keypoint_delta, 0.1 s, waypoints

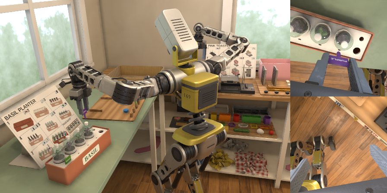R 336 466 1723, 0 100 0, 81 0 58, 110. L -323 522 1113, 1 100 0, 37 0 93, 35. Base. Camera 1583, -2 39 92, 100 6 0

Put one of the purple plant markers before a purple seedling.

R500501501 L485487423496500488503500509 B499500500
